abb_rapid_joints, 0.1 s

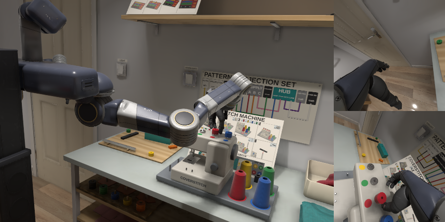R joints 79 87 -59 53 102 -95 -59, 453 -553 249, 0 0 -100, 80 60 0, 47, tips 12 12 125, 24 74 125, 6 74 125, -10 40 66, -21 39 60. L joints 58 95 -71 109 -116 99 -104, 489 269 251, 0 0 -100, -86 -50 0, 96, tips 15 12 123, 21 -106 124, 4 -106 125, -13 -107 122, -28 -104 102. Torso joints 540. Base. Camera -583 -723 579, 90 35 -25, 37 -93 6
T_ROB_R: MoveAbsJ [78.5,87.3,-58.8,52.8,101.7,-95.5,-59.4], vmax, fine, tool0;
T_ROB_R: g_MoveTo 46.8;
T_ROB_R: Set_thumb [12.0,12.3,124.7];
T_ROB_R: Set_index [23.9,74.1,125.1];
T_ROB_R: Set_middle [6.2,74.1,124.8];
T_ROB_R: Set_ring [-9.6,39.9,65.9];
T_ROB_R: Set_little [-21.1,38.8,59.7];
T_ROB_L: MoveAbsJ [57.5,95.1,-71.2,109.2,-116.1,99.1,-104.1], vmax, fine, tool0;
T_ROB_L: g_MoveTo 96.0;
T_ROB_L: Set_thumb [15.1,12.0,123.1];
T_ROB_L: Set_index [21.1,-105.7,124.2];
T_ROB_L: Set_middle [4.0,-106.2,125.3];
T_ROB_L: Set_ring [-12.6,-106.9,121.5];
T_ROB_L: Set_little [-28.2,-104.4,102.2];
Set_torso [540.1];
Set_base [0.0,0.0,0.0];

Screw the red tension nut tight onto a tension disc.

T_ROB_R: MoveAbsJ [79.7,86.9,-58.6,54.0,101.7,-95.8,-59.1], vmax, fine, tool0;
T_ROB_R: g_MoveTo 49.4;
T_ROB_R: Set_thumb [20.4,10.5,124.9];
T_ROB_R: Set_index [23.9,74.3,124.9];
T_ROB_R: Set_middle [6.2,73.9,124.7];
T_ROB_R: Set_ring [-9.7,40.0,65.8];
T_ROB_R: Set_little [-20.9,38.8,59.8];
T_ROB_L: MoveAbsJ [57.4,95.1,-71.3,109.0,-116.2,99.0,-104.2], vmax, fine, tool0;
Set_base [-0.1,0.0,0.0];
